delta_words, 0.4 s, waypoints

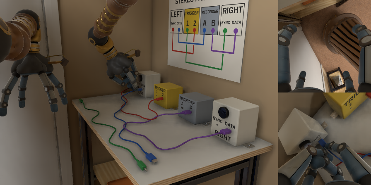R -22 271 1092, 52 82 25, -74 57 -36, 0, tips 0 18 150, 11 4 179, 0 -24 109, -9 4 178. L -355 266 806, 6 99 -16, 77 -14 -62, 195, tips 0 110 179, 110 0 179, 0 -110 179, -110 0 179. Base. Camera 1127, 0 26 96, 100 0 0

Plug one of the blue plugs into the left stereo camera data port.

R right 6 down 1 away 2 tipaway 0t500504494i492494495m500498503r505494497 L right 0 tipaway 0 B500500500
